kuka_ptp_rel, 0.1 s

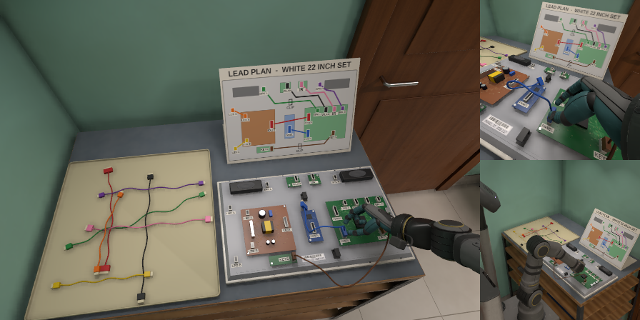R joints -10 7 -13 132 90 31 -69, 459 103 920, -1 57 -82, 100 0 -1, 7, tips 12 25 104, 13 54 105, 5 37 62. Torso joints 503. Base. Camera 208 414 1601, 58 -7 -81, -12 -99 0

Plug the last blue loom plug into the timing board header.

PTP_REL {A1 0.17, A2 -1.03, A3 -0.23, A4 -0.12, A5 -1.76, A6 0.04, A7 1.34}
GRIP(7.2)
